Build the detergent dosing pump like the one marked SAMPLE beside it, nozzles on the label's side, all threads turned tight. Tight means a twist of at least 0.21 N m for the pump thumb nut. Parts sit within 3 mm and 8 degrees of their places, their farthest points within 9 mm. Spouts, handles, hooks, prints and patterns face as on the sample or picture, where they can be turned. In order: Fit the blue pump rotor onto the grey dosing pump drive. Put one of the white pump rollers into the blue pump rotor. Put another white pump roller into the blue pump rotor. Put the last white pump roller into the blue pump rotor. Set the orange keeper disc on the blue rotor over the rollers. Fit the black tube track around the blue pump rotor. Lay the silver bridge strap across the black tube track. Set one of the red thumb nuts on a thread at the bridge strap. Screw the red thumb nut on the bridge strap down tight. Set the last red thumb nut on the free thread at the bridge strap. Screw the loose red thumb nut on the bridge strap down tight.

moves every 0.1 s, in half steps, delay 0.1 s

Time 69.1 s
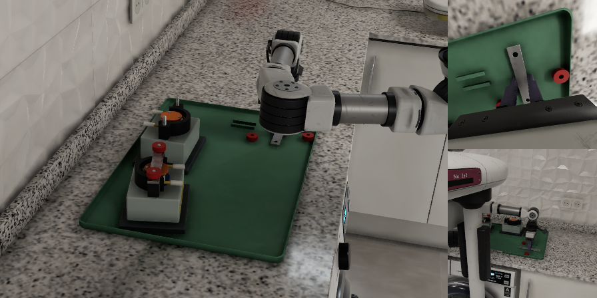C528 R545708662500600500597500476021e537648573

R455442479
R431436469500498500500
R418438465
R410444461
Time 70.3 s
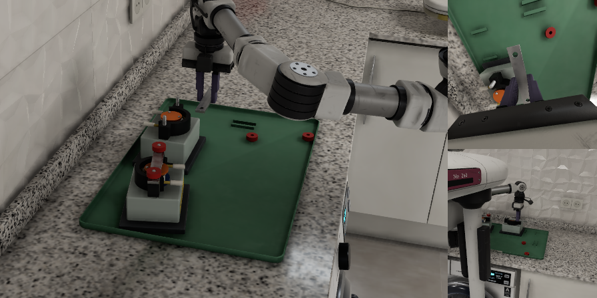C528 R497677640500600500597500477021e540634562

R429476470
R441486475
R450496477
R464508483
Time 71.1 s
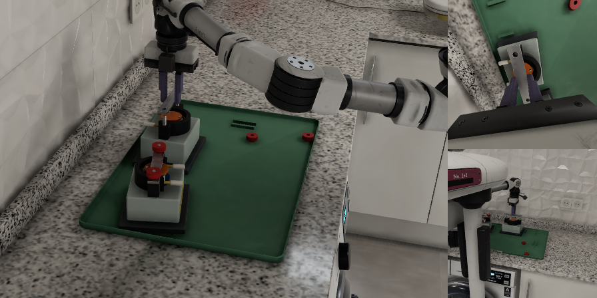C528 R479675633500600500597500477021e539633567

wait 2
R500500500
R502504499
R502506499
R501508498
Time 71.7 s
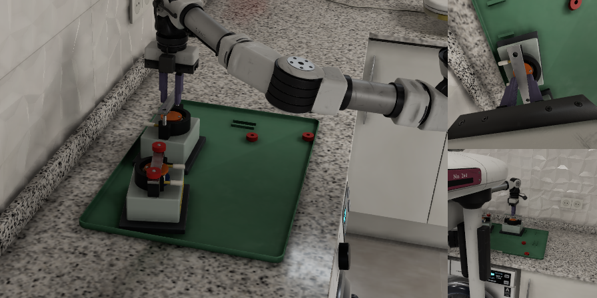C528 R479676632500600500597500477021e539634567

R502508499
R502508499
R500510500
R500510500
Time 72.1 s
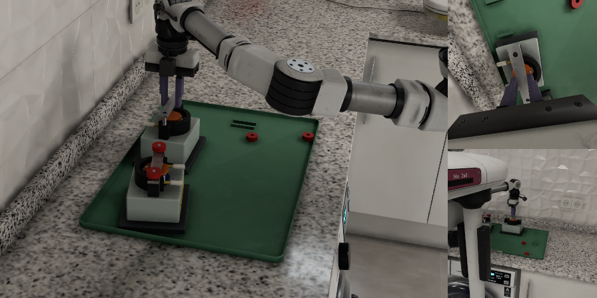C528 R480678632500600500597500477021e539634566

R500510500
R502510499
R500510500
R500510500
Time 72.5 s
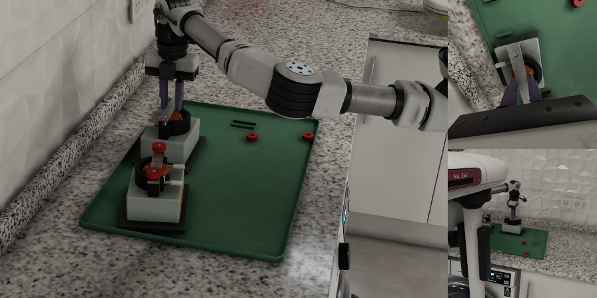C528 R480680632500600500597500477021e539635566

R500510500
R500510500
R500510500
R500510500
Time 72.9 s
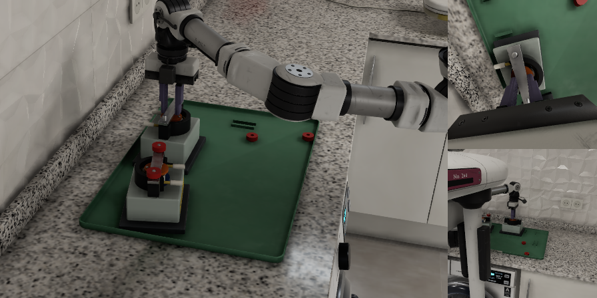C528 R480682632500600500597500477021e539637565

hold
R500502500
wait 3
R500502500502500499511
hold
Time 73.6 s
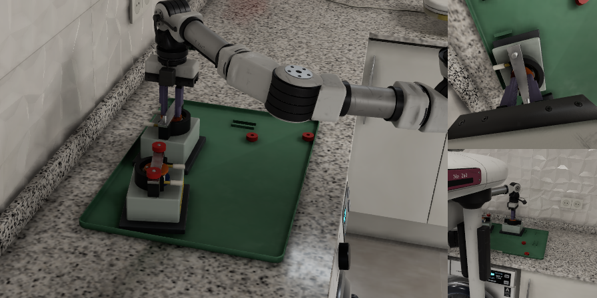C528 R480683632500600500597500477021e539637565

hold
hold
hold
hold
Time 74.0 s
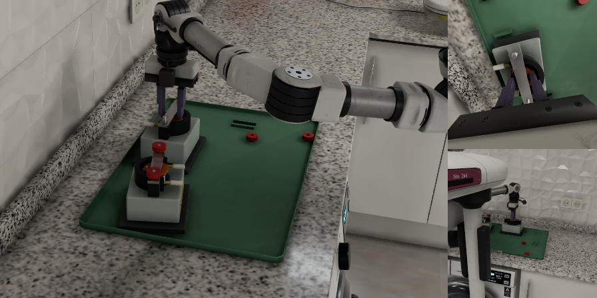C528 R480684632500600501597500477032e539638565

R502486499
R507474502500500500510
R531468514e501492498
R559472527
R585492537
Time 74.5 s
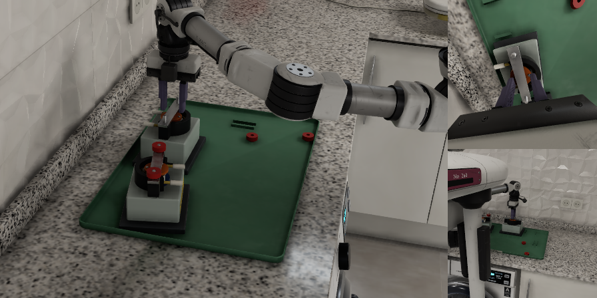C528 R482680633500600501597500477032e539636565

R599512541
R604532546
R603538544
R601544543499500498500
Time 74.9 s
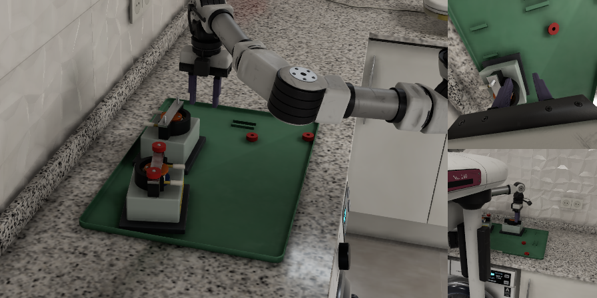C528 R500681641499600501597501477042e540637561

R597546542
R585548537
R569550531
R551554521
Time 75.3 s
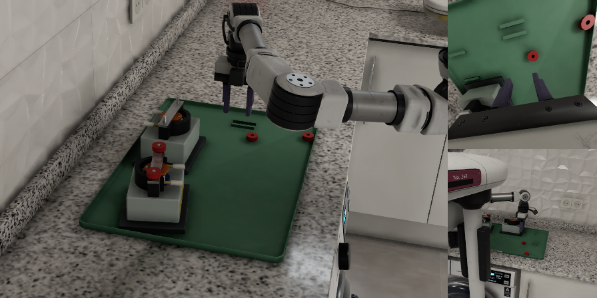C528 R520690650500600500597500477042e539640562

R538556517
R521548509
R507538504
R500520500
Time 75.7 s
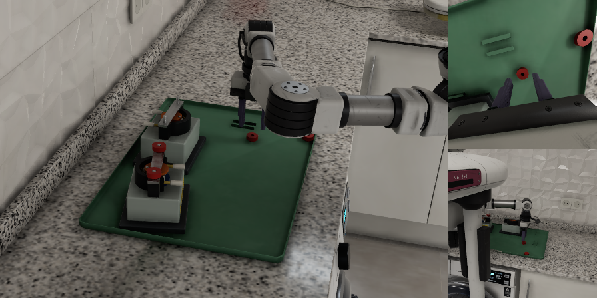C528 R528701653500600500597500477042e539645564

R500508500
hold
hold
hold
R500510500500504500500
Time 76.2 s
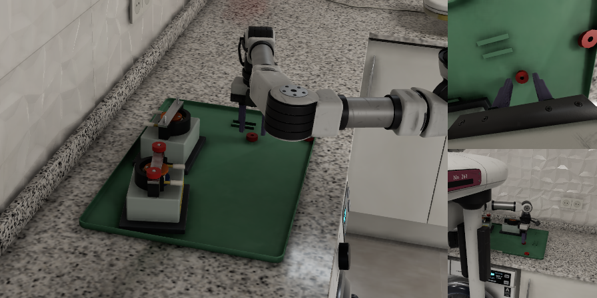C528 R528703653500600500597500477042e539646564

R500520500500508500500
R500526500
R500524500
R500516500
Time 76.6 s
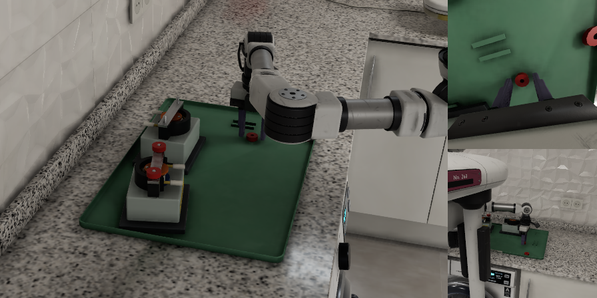C528 R528707653500600500596500474042e539648563

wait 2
R500500500500500500460
R500500500500500500460
R500500500500500500460
hold
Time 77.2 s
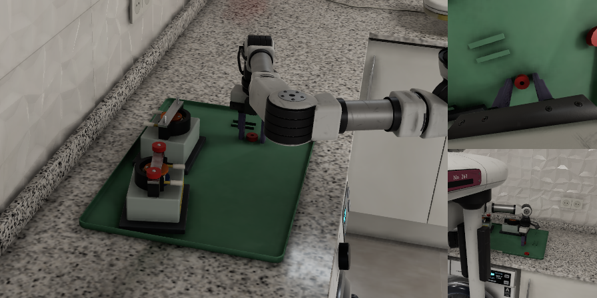C528 R528709653500600500596500474042e538649564

R500498500500500500463
hold
hold
hold
R498488501
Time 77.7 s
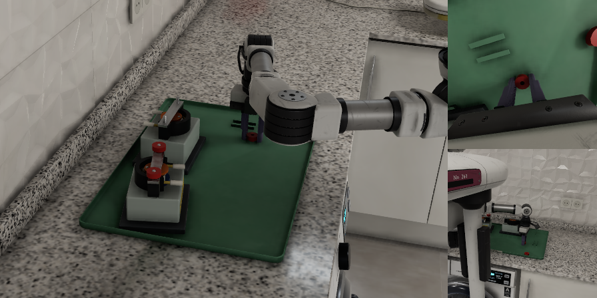C528 R528708653500600500596500474027e538649564

R494472500500496500500
R476446496500480500500
R456430491500460500500
R434424487500442500500
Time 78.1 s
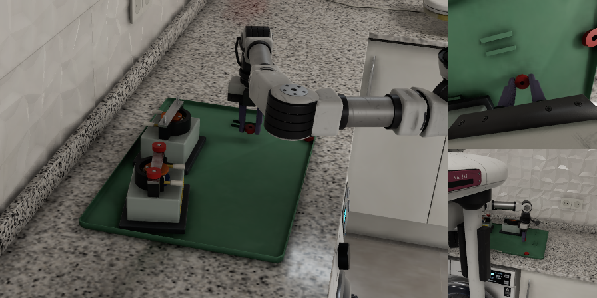C528 R525701653500600500598500482027e539646564

R425430485500432500500
R420436487498428501500
R420440487498426501500e500472516
R420444487498426501500
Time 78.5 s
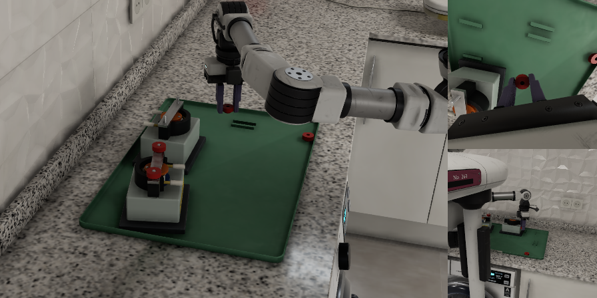C528 R510687650501600500596499529027e539638565

R419446485501426502500
R420448487501428502500
R421454485501430502500
R428468489498436501500
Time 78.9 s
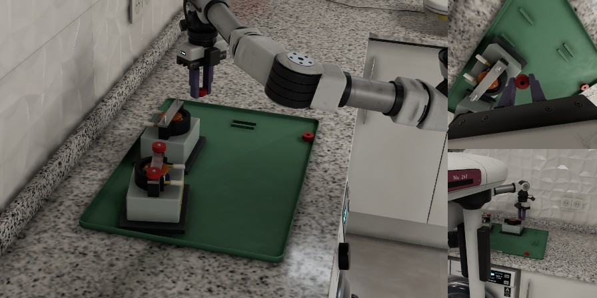C528 R494676647501600501569499572027e539632569

R439482490499444502500
R459502493499462502500
R478516496501480502500
R491516498500492500500
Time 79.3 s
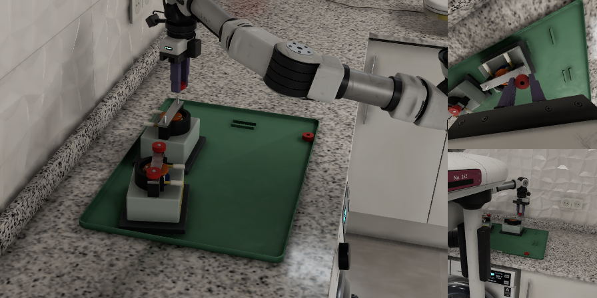C528 R483674645500600500541500591027e539630575

R498508499
R500502500
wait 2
R500502500
R500506500
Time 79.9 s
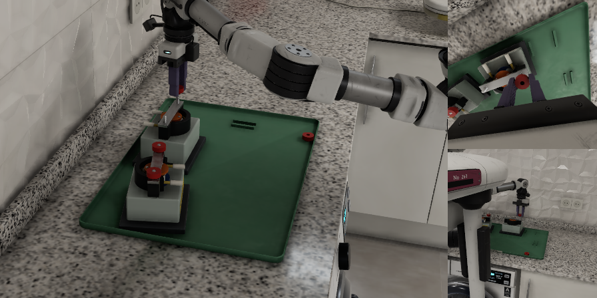C528 R482675645500600500539500592027e538631576

R500508500
R500510500
R500510500
R502510499
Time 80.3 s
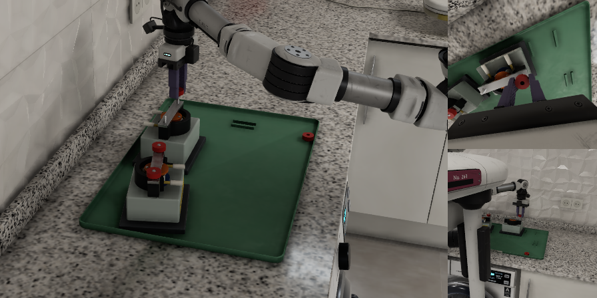C528 R482677645500600500539500592027e538631575

R502508499
R500510500
R501510502
R501510502
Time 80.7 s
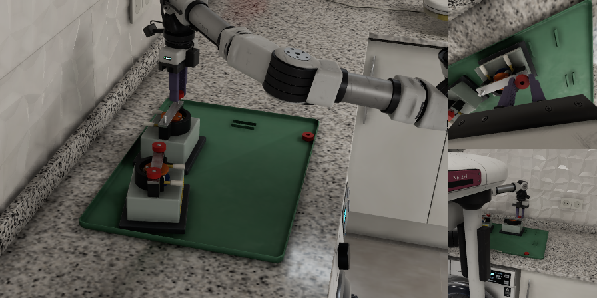C528 R483679645500600500539500592027e538632575

R500510500
R500510500
R500508500
hold
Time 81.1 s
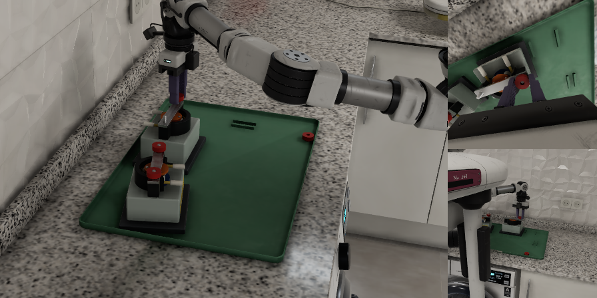C528 R483680645500600500539500592027e538633575

hold
R500506500500542500500
R500506500500586500500
R500506500500610500500
R500506500500612500500
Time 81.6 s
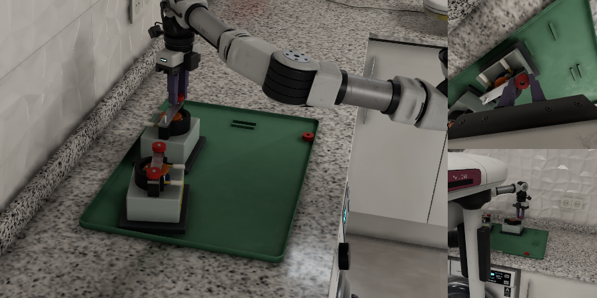C528 R483680645500600500562500578027e538634575

R500506500500612500500
R500506500500612500500
R500506500500612500500
R500506500499614498500
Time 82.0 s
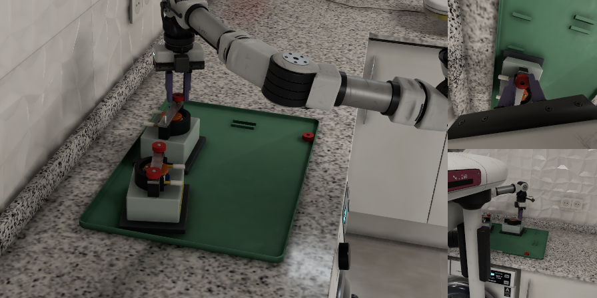C528 R483680645500600500599500513027e538635575

R500506500499614498500
R500506500500612500500
R500506500499612498500
R500506500499612498500
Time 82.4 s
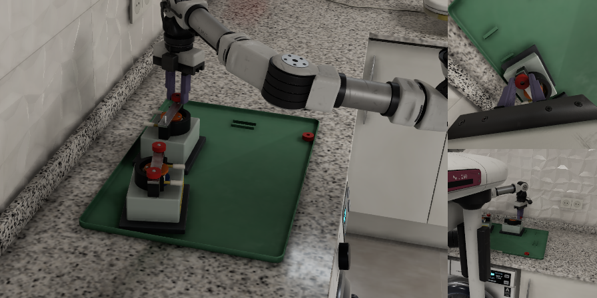C528 R482681645500600500580501440027e538636575

R500506500499612498500
R500506500499612498500
R500506500499614498500
R500506500499614498500
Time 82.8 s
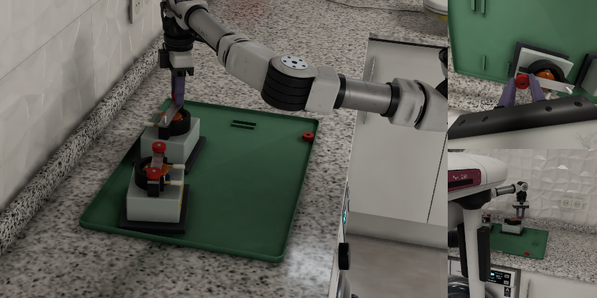C528 R482681645500600501516501401027e538637575

R500504500499612498500
R500504500499604498510
R500504500499570498500
hold
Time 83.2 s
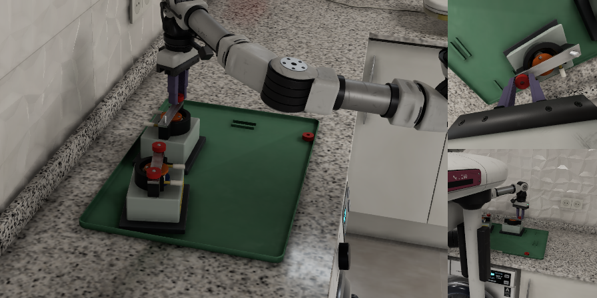C528 R482681645500600501444501417027e537637575

hold
R500504500
hold
R502500499500494500500
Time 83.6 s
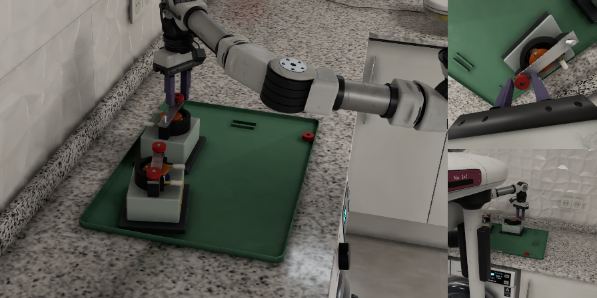C528 R482681645500600500433501425037e537638575

R502500499500456500500
R500500500500412500500e499506498
R500500500500388500500
R500500500500382500500
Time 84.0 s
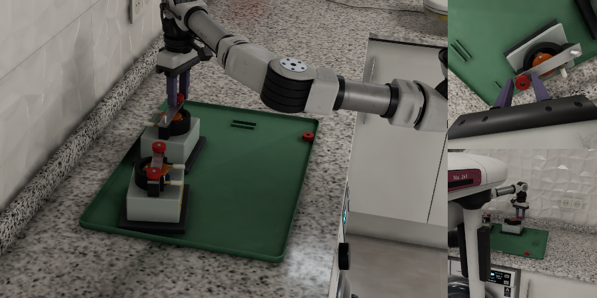C528 R483681645500600501458501409037e537638575

R500500500498382501500
R500500500498382501500
R500500500500382500500
R500500500500380500500
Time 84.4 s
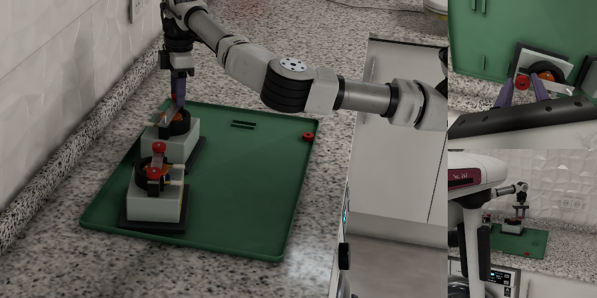C528 R483681645500600500537500407037e537637575

R500500500500380500500
R500500500500382500500
R500500500500382500500
R500500500500382500500
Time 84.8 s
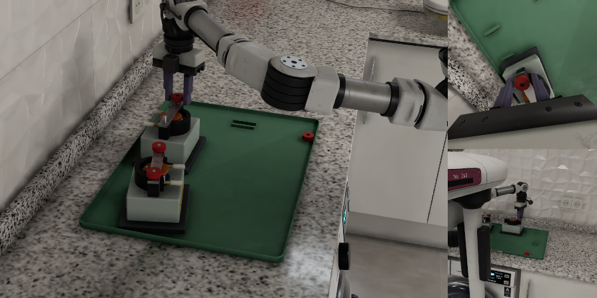C528 R483681645501600501593500464037e538636575

R500500500498382501500
R500500500498382501500
R500500500500382500500
R500500500501382502500
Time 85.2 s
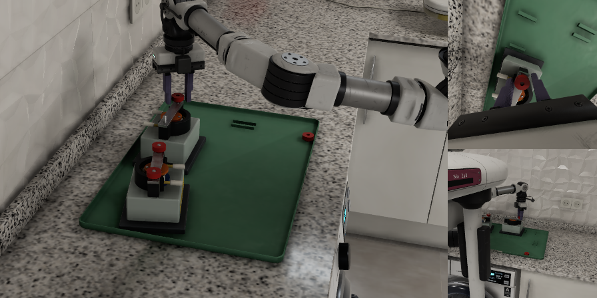C528 R483681645500600500590500544037e538635575

R500500500500382500500
R500500500500382500500
R498500501500382500500
R500500500498382501500
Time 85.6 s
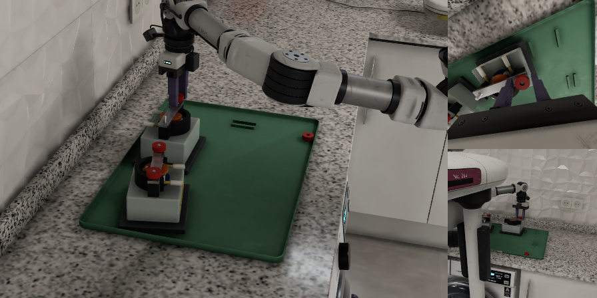C528 R483681645500600501529499596037e538633574

R500500500498382501500e502496501
R500500500500382500500
R500500500500380500500
R500498500500380500500
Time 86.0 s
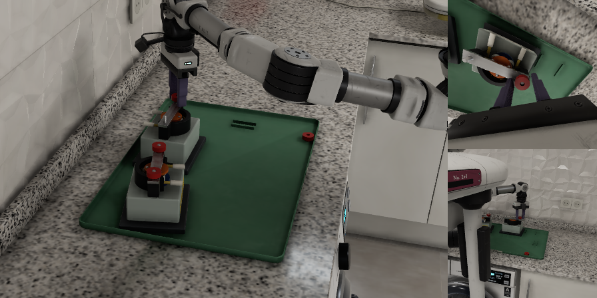C528 R483681645500600500450500586037e538632575

R500500500500382500500
R500500500498382501500
R500500500498382501500
R500500500500390500500
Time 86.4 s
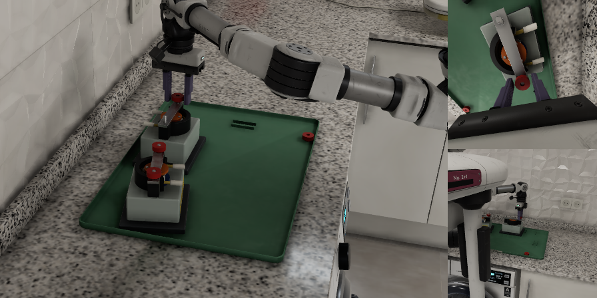C528 R483681645500600500402500521037e539630575

R499500498500428500500
R499500498500470500500
R500500500500494500500
R500500500500500500463
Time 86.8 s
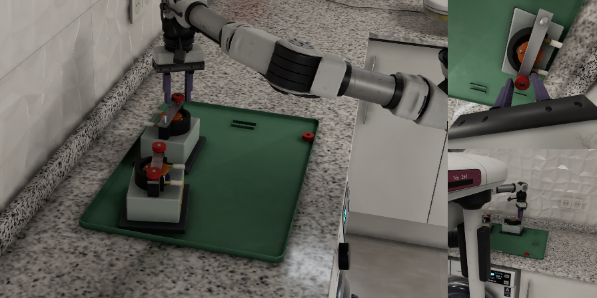C528 R482681645500600500405500469037e539628575

hold
hold
hold
hold
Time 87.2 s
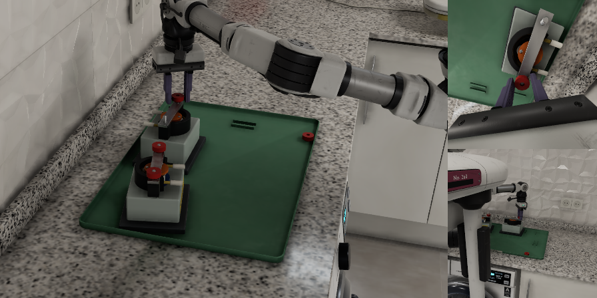C528 R483681645500600500405500469028e539628575

hold
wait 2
R500500500500546500500
R500500500500592500500
R500500500500616500500
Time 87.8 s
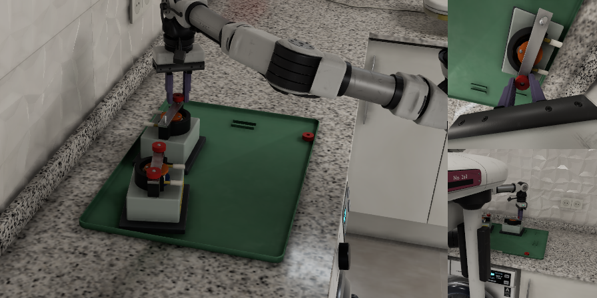C528 R483681645500600500402500479027e539628575

R500500500500616500500
R500500500500618500500
R500500500500618500500
R500500500500618500500
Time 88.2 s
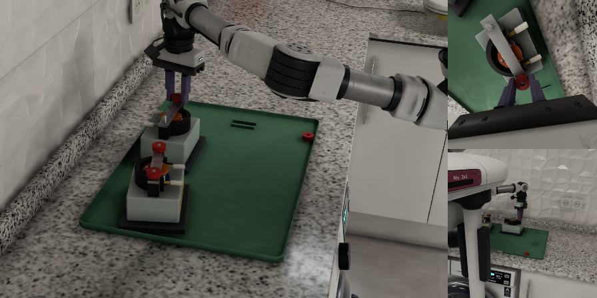C528 R482681645500600500417500556027e539630575

R500500500499618498500
R502500499499618498500
R502500499499618498500e498518499
R502500499499618498500
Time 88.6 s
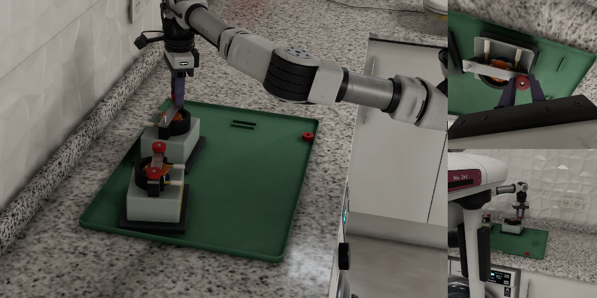C528 R482681645500600500484500599027e538632575

R502500499499618498500
R502500499499618498500
R502500499499620498500
R502500499499620498500
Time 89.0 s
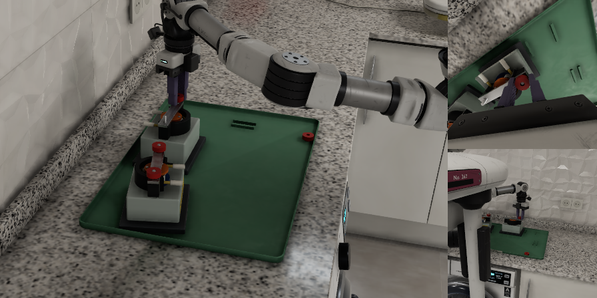C528 R482681645500600501561500579027e538635574

R502500499499618498500
R502500499499618498500
R502500499499618498500
R500500500499618498500
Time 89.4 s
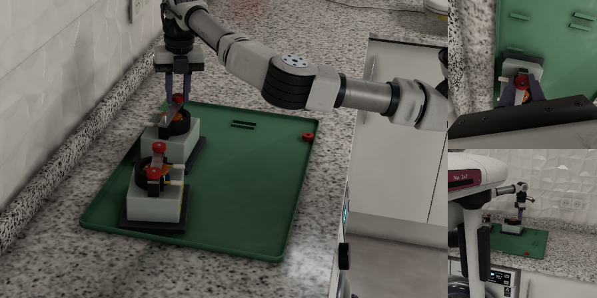C528 R483681645500600501600500508027e538636574

R500498500499618498500
R500498500500618500500
R500498500500618500500
R500498500500618500500
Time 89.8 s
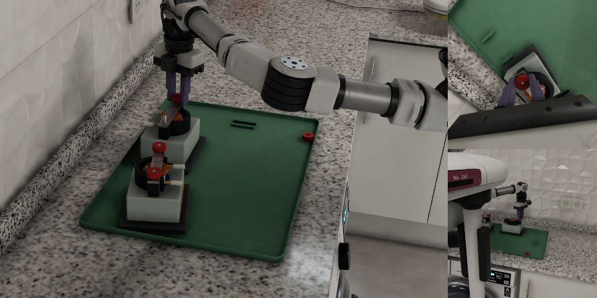C528 R483681645500600501574501433027e538637574

R500498500500618500500
R500498500500618500500
R500498500500618500500
R500498500500618500500
